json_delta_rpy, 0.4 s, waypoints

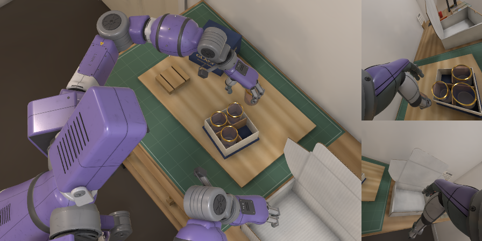R 491 -139 300, 0 0 -100, 100 0 0, 96, tips 15 -12 123, 21 106 124, 4 106 125, -13 107 122. L 581 288 143, 2 1 -100, -87 50 -1, 61, tips 15 -9 124, 24 -85 125, 6 -85 125, -10 -40 65. Base. Camera 316 -478 1463, 4 47 -88, 99 -15 -3

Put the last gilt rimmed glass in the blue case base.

{"right": {"position": {"x": 0.3, "y": 0.2, "z": -0.1}}, "left": {"position": {"x": 48.1, "y": 45.4, "z": -8.3}, "rotation": {"roll": -0.5, "pitch": 0.7, "yaw": 0.4}, "thumb": {"thumb_x": 0.1, "thumb_y": 0.3, "thumb_z": 0.0}, "index": {"index_x": 0.0, "index_y": -0.3, "index_z": 0.0}, "middle": {"middle_x": 0.0, "middle_y": -0.3, "middle_z": 0.0}, "ring": {"ring_x": 0.0, "ring_y": -0.3, "ring_z": 1.1}}, "base": {"forward": -0.1, "left": 0.1, "turn_left": 0.0}}
